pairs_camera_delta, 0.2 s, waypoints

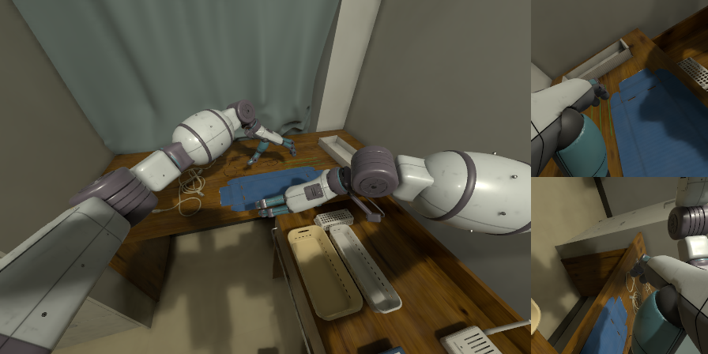R 80 77 556, -17 19 97, -95 22 -21, 119, tips 22 -45 130, 30 159 130, 6 160 131. L 30 -71 792, 2 78 62, -94 22 -25, 119, tips 22 45 130, 30 -160 131, 6 -160 131. Base. Head -9 40. Camera 658, 0 -77 -64

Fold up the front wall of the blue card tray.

R: position x=+0 y=+0 z=+0 thumb thumb_x=+0 thumb_y=+0 thumb_z=+1 index index_x=+0 index_y=+0 index_z=+1 | L: position x=+8 y=-7 z=+4 rotation rx=+1.2 ry=+0.8 rz=+1.0 thumb thumb_x=+0 thumb_y=+0 thumb_z=+0 index index_x=+0 index_y=+0 index_z=-1 middle middle_x=+0 middle_y=+0 middle_z=+0 | base forward=+0 left=+0 turn_left=+0.0 | head pan=+0.2 tilt=-0.2
